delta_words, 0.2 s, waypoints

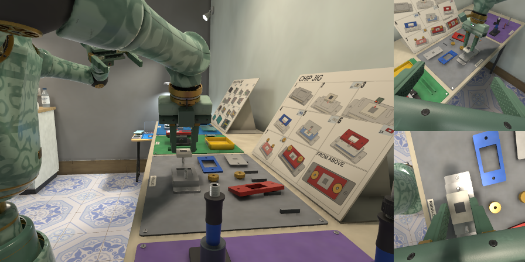R -29 140 552, -4 94 34, 99 -1 14, 35. L -231 -60 771, 68 50 -54, -69 21 -69, 110. Camera 220, 0 18 98, 100 -2 0

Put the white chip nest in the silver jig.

R right 2 down 21 near 9 tipaway 0 close 4 L right 0
